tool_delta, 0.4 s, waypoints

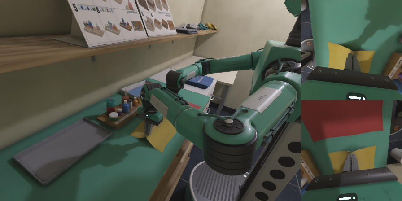R 153 492 781, 0 100 -1, 86 -1 -51, 2. L 37 491 593, 0 100 -1, -86 1 51, 2. Base. Camera 546, 5 48 88, 99 -10 0

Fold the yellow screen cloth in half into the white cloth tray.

R500500470501500501498 L500500470500500500498 B500500500
